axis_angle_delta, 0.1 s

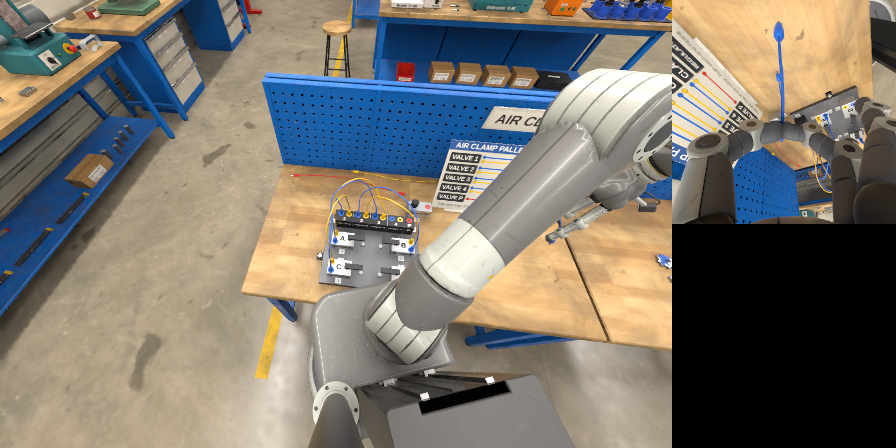R 272 -538 340, 19 24 -95, -64 77 6, 0, tips 0 -12 159, 30 94 176, 0 5 162, -30 94 177. Base. Camera 7 144 891, 51 -10 -85, -19 -98 0

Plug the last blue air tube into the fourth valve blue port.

position: -3.6 -3.1 -2.8; rotation: -0.50 0.14 0.85 0.7; thumb: 0.0 2.6 -2.1; index: 0.0 0.0 0.0; middle: 0.0 -3.9 -3.7; ring: 0.0 -0.1 0.0
base: 0.0 0.0 0.0
